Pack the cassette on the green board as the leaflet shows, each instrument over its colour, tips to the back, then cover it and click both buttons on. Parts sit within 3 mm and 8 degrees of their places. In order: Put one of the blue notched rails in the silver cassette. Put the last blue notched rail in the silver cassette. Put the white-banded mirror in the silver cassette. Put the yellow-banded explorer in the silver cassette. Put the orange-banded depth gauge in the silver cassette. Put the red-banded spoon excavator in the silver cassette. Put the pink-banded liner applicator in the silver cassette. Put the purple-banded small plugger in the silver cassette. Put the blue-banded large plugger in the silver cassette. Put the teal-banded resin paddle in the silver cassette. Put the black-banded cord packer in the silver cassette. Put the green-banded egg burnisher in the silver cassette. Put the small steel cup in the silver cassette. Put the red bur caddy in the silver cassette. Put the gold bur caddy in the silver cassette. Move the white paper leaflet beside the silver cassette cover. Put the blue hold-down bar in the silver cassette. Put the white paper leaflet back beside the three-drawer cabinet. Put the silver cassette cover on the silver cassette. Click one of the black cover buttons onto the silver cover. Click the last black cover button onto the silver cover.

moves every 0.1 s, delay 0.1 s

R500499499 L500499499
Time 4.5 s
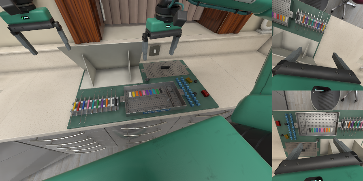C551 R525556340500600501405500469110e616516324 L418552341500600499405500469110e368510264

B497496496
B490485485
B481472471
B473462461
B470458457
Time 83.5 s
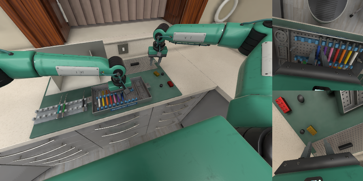C551 R535605393500599513400500495042e612538335 L481620332500600499405500469014e396542302

L499498499
L499496499
L499492499
L499482498
L496473498
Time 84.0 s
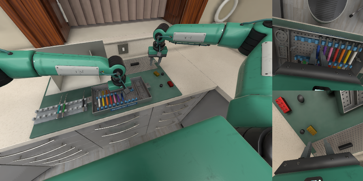C551 R535605393500599513400500495042e612538335 L480619332500600499405499469012e396541301

L482474494e484484488
L465481490500500500503
L455488488
L451493487
L450496487
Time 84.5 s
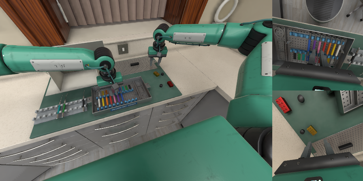C551 R535605393500599513400500495042e612538335 L468609329500600499405500469015e385535293

L448497487e461500465
L448498486
L447498486
L448499486
L447500486500500501500e469506458
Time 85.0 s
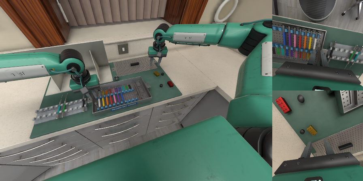C551 R535605393500599513400500495042e612538335 L442607323500600499405500469015e364536275

L449501486e474504459
L451502487e477506460
L454502488e480509462
L454504488e483509463
L457506488
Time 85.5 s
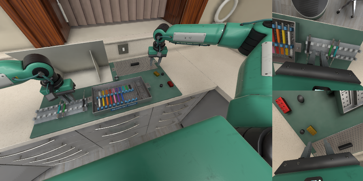C551 R535605393500599513400500495042e612538335 L418608317500600499405500469015e350540252

L461509489
L471512492
L481513495
L491508498
hold
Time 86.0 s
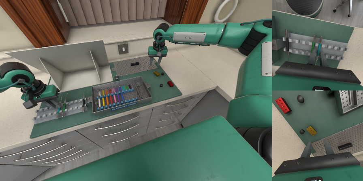C551 R535605393500599513400500495042e613538335 L399613312500600499405500469015e345545238

hold
L501499498
L501500498
L501504499501500500500
L502507499
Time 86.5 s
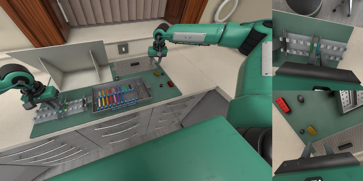C551 R535605393500599513400500495042e612538335 L398614312500600499405500469015e344545237

L501509499
L501509499
L501507499
L500505499
L500502499
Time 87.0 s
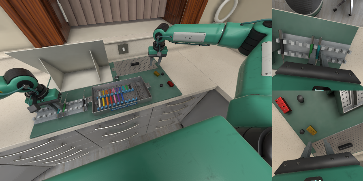C551 R535605393500599513400500495042e612538335 L398619312500600500405500469015e344547238

L500501499
L501500499500500501485
hold
hold
hold
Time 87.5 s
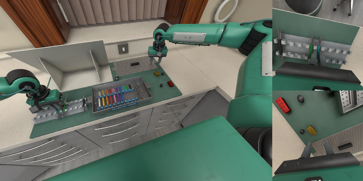C551 R535605393500599513400500495042e612538335 L398620312499600500405499469008e345547238

L500496499
L501485499e500492499
L504473500e501486500
L517470503
L533474507
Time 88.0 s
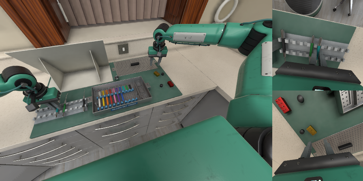C551 R535605393500599513400500495042e613538335 L399615312499600500405499469008e345544238

L546483511
L552492513
L555497513500500499500e522492548
L555499512e526491548
L556499512e530491548
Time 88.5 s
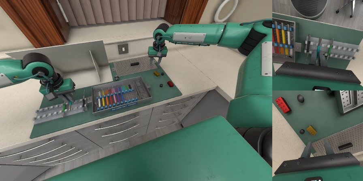C551 R535605393500599513400500496042e612538335 L421607317499600499405499469008e353539257

L556499512500500499500e533494547
L556499513e535496545
L555499513e538497543
L555499512e541499541
L555499512e544500539
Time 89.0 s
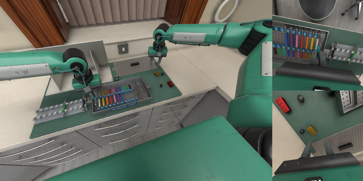C551 R535605393500599513400500496042e612538335 L447607324499600499405499469008e371535281

L554500513e545501536
L553502512e545502532
L548506511e543507528
L541512509e538509523
L528517506
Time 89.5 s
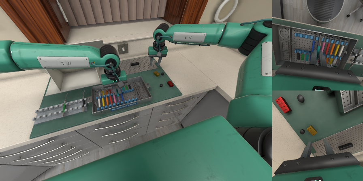C551 R535605393500599513400500496042e612538335 L478608332499600499405499469008e394535299

L515519502
L504512500
hold
hold
hold
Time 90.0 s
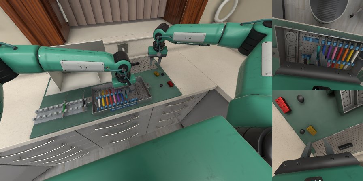C551 R535605393500599513400500495042e612538335 L486615334499600500405499469008e401539303

L500503499
L499507499
L499509499
L499508499
L499506499
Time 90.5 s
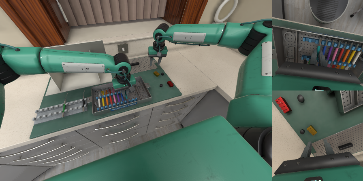C551 R535605393500599513400500496042e612538335 L486618334499600500405499469008e401540304

L499504499
hold
L500500498500500500510
L500500498500500500504
hold
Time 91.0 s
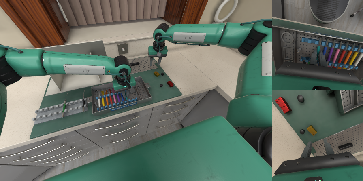C551 R535605393500599513400500495042e612538335 L486620334499600500405499469008e402542304

L499499499
hold
hold
hold
L500496499
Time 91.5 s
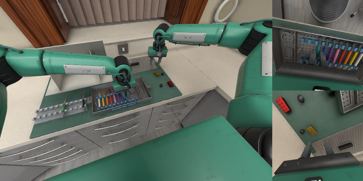C551 R535605393500599513400500495042e612538335 L486620334499600499405499469012e402542304

L500492499
L498483499
L495474498
L484471495
L470475492500500500508
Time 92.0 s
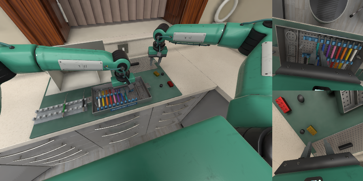C551 R535605393500599513400500495042e612538335 L485612334500600500405499469012e400538303

L457484490
L451494489e459496474
L449500488e460499472
L449499488e461501470
L449499488e462503468
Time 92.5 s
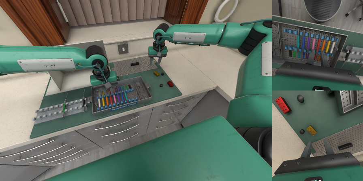C551 R535605393500599513400500495042e612538335 L462607329500600500405500469020e382534291

L448499488
L449500488
L449501489
L454505489
L461510491e479507472
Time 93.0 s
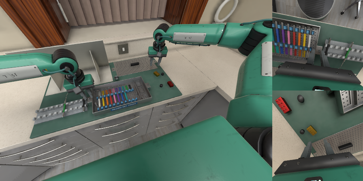C551 R535605393500599513400500495042e612538335 L436608323500600500405500469020e363537273

L477515494
L491517497
L499512499
hold
hold
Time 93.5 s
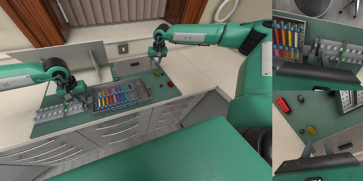C551 R535605393500599513400500496042e612538335 L427615321500600499405500469020e357541265

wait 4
L501499499
hold
hold
hold
L499504499
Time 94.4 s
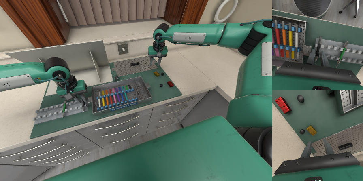C551 R535605393500599513400500495042e612538335 L428615322500600499405500469020e357541265

L499508498
L499510498
L500509499
L500507499
L500505499
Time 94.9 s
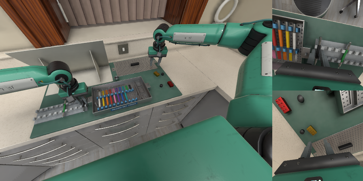C551 R535605393500599513400500495042e612538335 L428619321500600499405500469020e357543266

hold
hold
L500500499500501500480
hold
hold
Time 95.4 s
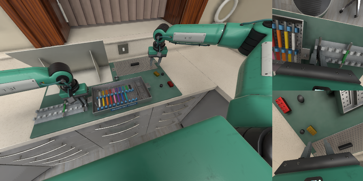C551 R535605393500599513400500495042e612538335 L427620321500600499405500470008e357544266

hold
L500497499
L500487499
L501475499
L510469501e506482504
L521470503e513482514
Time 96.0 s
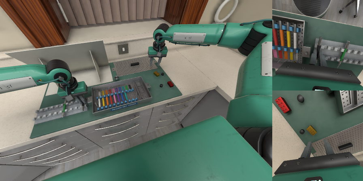C551 R535605393500599513400500495042e612538335 L428615321500600499405500470008e357542265

L535481507e522489528
L546492510e529494537
L552499511500499500500e535496541
L552500511e537497539
L552499510
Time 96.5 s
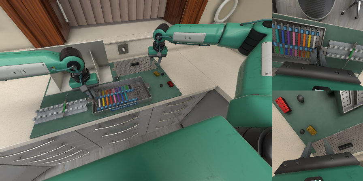C551 R535605393500599513400500495042e612538335 L446607326499600499405499469008e369535279

L552499510
L551500511
L551500511
L551499511e544499526
L550499510
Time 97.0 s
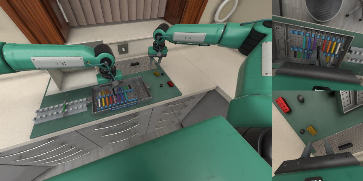C551 R535605393500599513400500495042e612538335 L473607332499600499405499469008e390535297

L547503509
L541509508
L526515505
L512517501
L502511499
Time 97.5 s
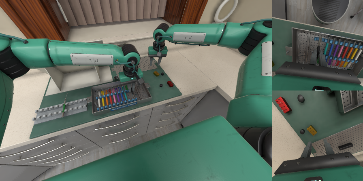C551 R535605393500599513400500495042e612538335 L495611337499600499405499469008e410537306

hold
hold
hold
L499505499
L499511499500501500500
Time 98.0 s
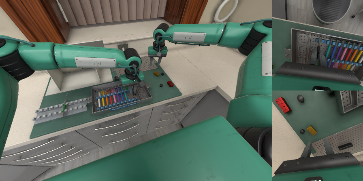C551 R535605393500599513400500495042e612538335 L496614337499600499405499469008e411539307

L499513499
L499510499
L499507499
L500504499
L499502499
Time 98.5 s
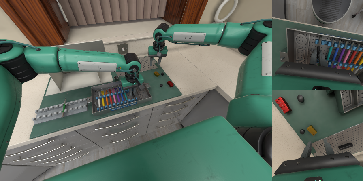C551 R535605393500599513400500495042e612538335 L496619337499600499405499470008e411542308

L499501499500500499510
L499500498500500499504
L502499499500500499500
L503496499
L500491499
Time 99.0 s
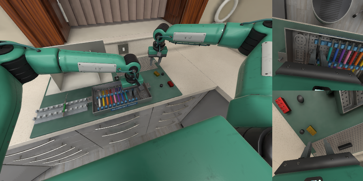C551 R535605393500599513400500495042e612538335 L496620337500600499405499470011e412543308

L500479499
L496467498
L481468493e481482490
L463477489500500500508e467484484
L449488487
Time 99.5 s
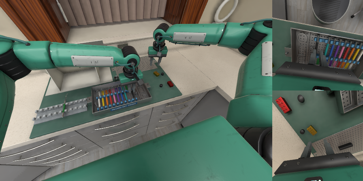C551 R535605393500599513400500495042e612538335 L493610336500600499405499470012e407537306

L444496486500499500500
L442499485
L443499484
L443499484e454500465
L443499484e458499463
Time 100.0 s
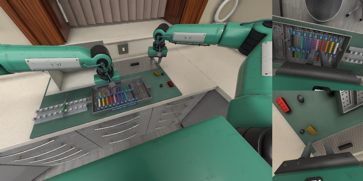C551 R535605393500599513400500496042e612538335 L465607330500600499405500469020e383535292

L443499484
L443499484
L443499485500500501500
L443499485
L443500485e470506453
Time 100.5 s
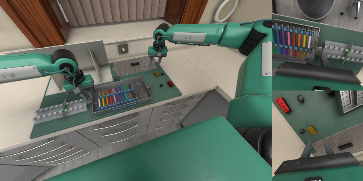C551 R535605393500599513400500495042e612538335 L436607322500600499405500469020e361537270

L443501485e474506453
L446503485e478507455
L453508486
L468515491501500501500
L484519495
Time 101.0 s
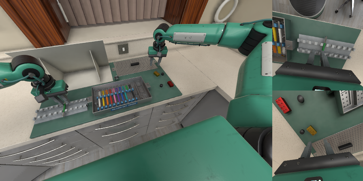C551 R535605393500599513400500495042e613538335 L408609315500600499405500469020e348541246

L496513498
hold
L501500500500499500500
L500499499
L500500499
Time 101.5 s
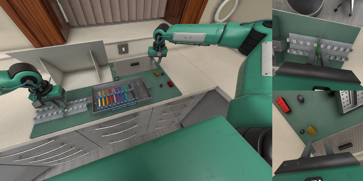C551 R535605393500599513400500495042e612538335 L404615314499600500405499469020e346544243

L501503499
L501507499
L501510499
L501510499
L500507499
